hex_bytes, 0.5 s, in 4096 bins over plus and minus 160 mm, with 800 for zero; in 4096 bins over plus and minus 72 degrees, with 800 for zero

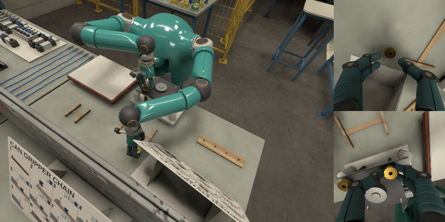R -52 610 617, -2 100 0, -69 -1 73, 19, tips 0 -17 144, 12 18 146, -12 18 146. L -68 716 342, 8 100 -2, 29 0 96, 38, tips 0 28 145, 12 -27 146, -12 -28 146. Base. Camera 765, 7 79 61, 100 -8 0

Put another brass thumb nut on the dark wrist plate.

81C80D7FF7FD813D77F87800800800800800800800800800800800800800800800B1E800800800800800800800800800800800800
